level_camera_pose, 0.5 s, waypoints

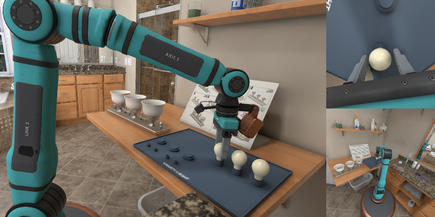R 205 293 592, 0 100 0, 1 0 100, 56. Base. Camera 1156, 1 26 97, 100 -5 0
R551573398500600500501500600056 B500500500

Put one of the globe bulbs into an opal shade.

R551573398500600500501500600032
